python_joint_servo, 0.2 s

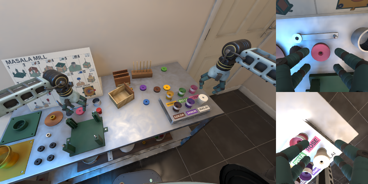R joints 79 74 -79 87 -94 90 -37, 479 -450 976, 0 -1 -100, -64 -77 1, 48, tips 19 -32 131, 19 32 132, -19 32 131, -19 -33 131. L joints 77 53 -91 91 -98 79 -47, 505 278 886, 0 0 -100, 9 -100 0, 48, tips 19 32 131, 19 -32 131, -19 -32 131, -19 32 131. Torso joints 725. Base. Head -8 50. Camera 130 -11 1420, 64 -9 -77, -14 -99 0
right.servo_j([1.372, 1.283, -1.373, 1.524, -1.636, 1.573, -0.647])
right.gripper.move(0.048)
right.move_thumb(0.019, -0.032, 0.131)
right.move_index(0.019, 0.032, 0.132)
right.move_middle(-0.019, 0.032, 0.131)
right.move_ring(-0.019, -0.033, 0.131)
left.servo_j([1.350, 0.931, -1.594, 1.582, -1.710, 1.375, -0.817])
left.gripper.move(0.048)
left.move_thumb(0.019, 0.032, 0.131)
left.move_index(0.019, -0.032, 0.131)
left.move_middle(-0.019, -0.032, 0.131)
left.move_ring(-0.019, 0.032, 0.131)
torso.move(0.725)
base.move(0.000, 0.000, 0.000)
head.move(-0.139, 0.871)

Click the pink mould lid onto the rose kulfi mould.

right.servo_j([1.372, 1.283, -1.373, 1.525, -1.637, 1.573, -0.646])
right.move_middle(-0.019, 0.032, 0.132)
right.move_ring(-0.019, -0.032, 0.131)
left.servo_j([1.325, 0.920, -1.603, 1.559, -1.723, 1.345, -0.823])
